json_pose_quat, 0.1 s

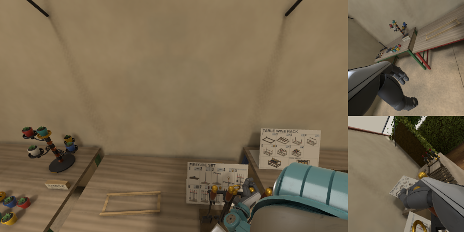R 175 -601 1063, 73 -68 -1, -68 -73 -1, 0, tips 39 66 103, 20 38 74, 5 38 68. L 95 420 983, 0 0 -100, -100 0 0, 49, tips 15 -15 124, 21 -79 126, 4 -79 125. Base. Head -41 33. Camera 80 -58 1705, 64 -55 -54, -65 -76 0
{"right": {"position": [0.175, -0.601, 1.063], "rotation": [0.257, 0.659, -0.262, 0.656], "gripper": 0.000, "thumb": [0.039, 0.066, 0.103], "index": [0.020, 0.038, 0.074], "middle": [0.005, 0.038, 0.068]}, "left": {"position": [0.095, 0.420, 0.983], "rotation": [0.001, 0.708, -0.706, 0.002], "gripper": 0.049, "thumb": [0.015, -0.015, 0.124], "index": [0.021, -0.079, 0.126], "middle": [0.004, -0.079, 0.125]}, "base": [0.000, 0.000, 0.000], "head": [-0.707, 0.568]}

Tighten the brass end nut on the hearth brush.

{"right": {"thumb": [0.058, 0.096, 0.082], "index": [0.026, 0.126, 0.109], "middle": [0.004, 0.117, 0.118]}, "left": {"thumb": [0.015, -0.014, 0.124]}, "head": [-0.706, 0.568]}
